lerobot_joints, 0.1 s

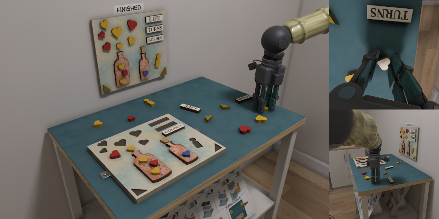R joints 139 62 43 134 -75 -74 -93, 522 -277 23, 0 1 -100, -43 -90 -1, 31. Torso joints 461. Base. Camera 157 582 477, 63 -62 -47, -71 -70 -2
{"j1.pos": 139.1, "j2.pos": 61.7, "j3.pos": 42.9, "j4.pos": 133.9, "j5.pos": -75.4, "j6.pos": -74.2, "j7.pos": -93.3, "grip.pos": 28, "t1.pos": 461.4, "forward.pos": 0.0, "left.pos": 0.0, "turn_left.pos": 0.0}

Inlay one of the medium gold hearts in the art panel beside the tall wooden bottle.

{"j1.pos": 139.1, "j2.pos": 61.7, "j3.pos": 42.9, "j4.pos": 133.9, "j5.pos": -75.4, "j6.pos": -74.2, "j7.pos": -93.4, "grip.pos": 14, "t1.pos": 461.4, "forward.pos": 0.0, "left.pos": 0.0, "turn_left.pos": 0.0}
